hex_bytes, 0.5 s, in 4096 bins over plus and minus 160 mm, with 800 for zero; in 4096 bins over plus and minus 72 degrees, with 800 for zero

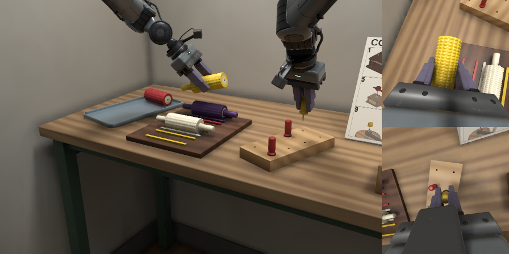R 279 326 1009, 21 91 35, 80 5 -60, 16. L 42 326 1252, 66 74 -9, -42 27 -87, 46. Base. Camera 459, -1 35 94, 100 3 0

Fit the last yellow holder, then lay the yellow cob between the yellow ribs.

8F454181E9F17BB8D8FF18008008008008008009C9800800800
